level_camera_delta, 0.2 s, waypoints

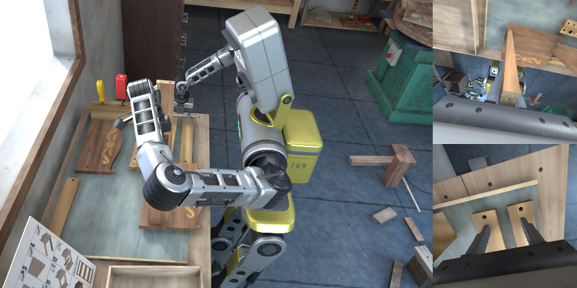R -47 1129 1397, 0 100 0, 100 0 0, 65. L -70 778 821, 28 96 2, -1 -1 100, 18. Base. Camera 1166, 7 67 74, 99 -11 0

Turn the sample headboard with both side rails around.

R503515502500500500500 L499508505506500498482 B500500500
